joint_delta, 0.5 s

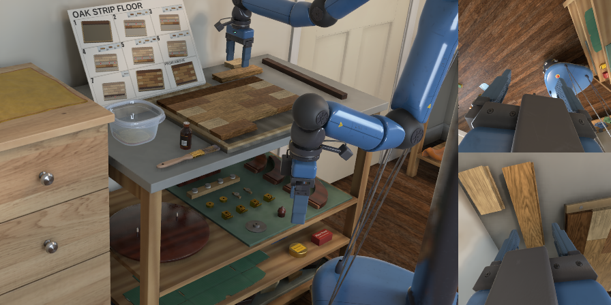R joints 34 40 53 0 -93 100, 564 -540 867, 0 0 -100, -72 70 0, 69. L joints 39 7 108 0 -115 -39, 381 457 888, 0 0 -100, 0 -100 0, 94. Torso joints 701. Base. Camera 500 1690 1626, 3 -89 -45, -100 -7 7

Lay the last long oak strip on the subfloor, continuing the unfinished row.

R512529441496527488500 L499500500499500500500 B500500500
